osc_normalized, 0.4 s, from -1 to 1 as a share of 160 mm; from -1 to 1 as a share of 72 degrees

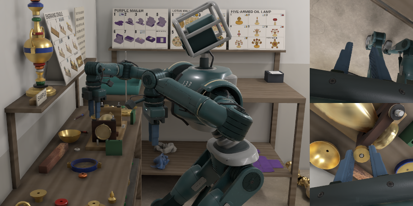R 464 -199 898, 0 0 -100, -59 81 0, 28. L 322 321 951, -1 0 -100, 0 -100 0, 32. Base. Camera 639 1586 1420, -24 -94 -25, -97 24 1

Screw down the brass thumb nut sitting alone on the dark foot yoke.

[0.004, 0.007, 0.001, 0.000, 0.000, -0.606, 1.00, 0.000, 0.000, 0.000, 0.000, 0.000, 0.000, 0.42, 0.000, 0.000, 0.000]
